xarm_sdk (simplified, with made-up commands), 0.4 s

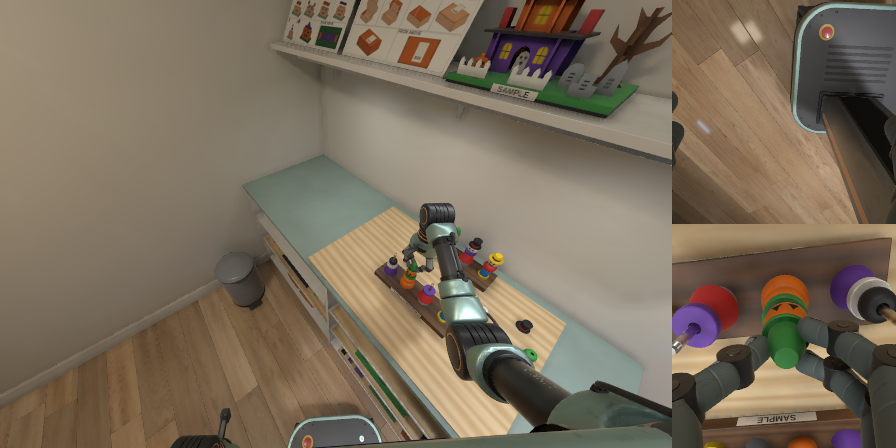R 556 -300 966, 0 0 -100, 85 52 0, 14, tips 0 -16 145, 12 16 147, -12 14 145. L 125 249 806, 0 0 -100, -1 -100 0, 126, tips 0 75 145, 12 -74 147, -12 -74 147. Base. Camera 133 -5 1614, 70 -4 -71, -5 -100 0
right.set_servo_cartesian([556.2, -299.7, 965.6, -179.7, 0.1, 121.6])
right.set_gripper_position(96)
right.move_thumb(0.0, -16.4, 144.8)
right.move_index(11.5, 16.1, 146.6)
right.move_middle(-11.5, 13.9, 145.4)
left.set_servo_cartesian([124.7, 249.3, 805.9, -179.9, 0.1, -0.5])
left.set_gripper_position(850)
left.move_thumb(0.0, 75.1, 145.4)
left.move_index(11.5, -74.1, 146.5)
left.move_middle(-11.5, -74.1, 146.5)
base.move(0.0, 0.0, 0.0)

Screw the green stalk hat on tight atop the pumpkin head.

right.set_servo_cartesian([556.6, -296.9, 965.5, -179.9, 0.2, 68.8])
right.set_gripper_position(0)
right.move_thumb(0.0, -0.4, 137.7)
right.move_index(11.5, 3.3, 141.7)
right.move_middle(-11.5, 6.2, 142.5)
left.set_servo_cartesian([124.6, 249.6, 805.9, -179.9, 0.1, -0.5])
base.move(-0.1, 0.0, 0.0)
